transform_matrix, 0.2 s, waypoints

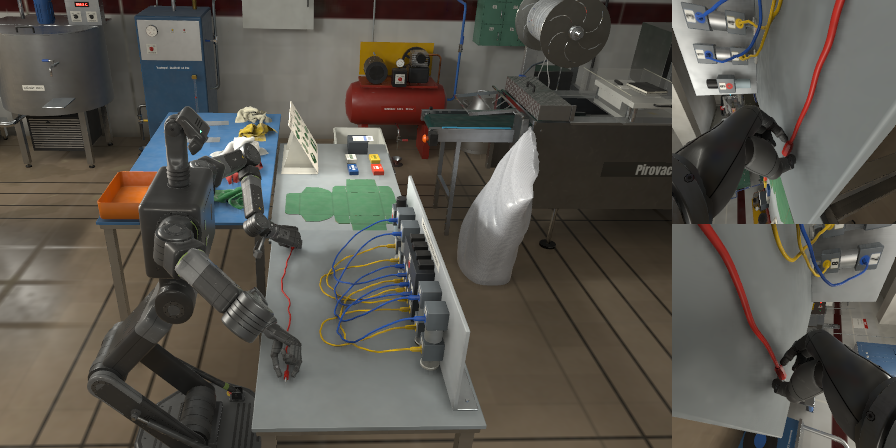R 319 -331 13, -2 -69 -72, 100 -4 0, 13, tips 14 28 124, 15 66 125, 7 44 74, -10 40 66, -22 39 60. L 324 366 13, 15 68 -72, -98 21 0, 12, tips 15 -28 124, 15 -66 126, 6 -44 74, -10 -40 66, -21 -39 60. Base. Camera 369 -1594 1181, 5 88 -48, 100 -5 3
right matrix: 0.027 0.999 -0.023 0.319 0.718 -0.035 -0.695 -0.331 -0.695 0.002 -0.719 0.013; gripper: 0.013; thumb: 0.014 0.028 0.124; index: 0.015 0.066 0.125; middle: 0.007 0.044 0.074; ring: -0.010 0.040 0.066; little: -0.022 0.039 0.060
left matrix: -0.151 -0.977 0.150 0.324 -0.700 0.213 0.682 0.366 -0.698 -0.001 -0.716 0.013; gripper: 0.012; thumb: 0.015 -0.028 0.124; index: 0.015 -0.066 0.126; middle: 0.006 -0.044 0.074; ring: -0.010 -0.040 0.066; little: -0.021 -0.039 0.060
base: 0.000 0.000 0.000

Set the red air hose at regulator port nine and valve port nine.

right matrix: 0.026 0.999 -0.022 0.319 0.719 -0.034 -0.694 -0.331 -0.695 0.002 -0.719 0.012; gripper: 0.006; thumb: 0.016 0.033 0.124; index: 0.015 0.063 0.125; middle: 0.006 0.043 0.074; little: -0.021 0.039 0.060
left matrix: -0.153 -0.977 0.148 0.324 -0.699 0.213 0.682 0.366 -0.698 0.001 -0.716 0.012; gripper: 0.006; thumb: 0.015 -0.032 0.124; index: 0.015 -0.060 0.126
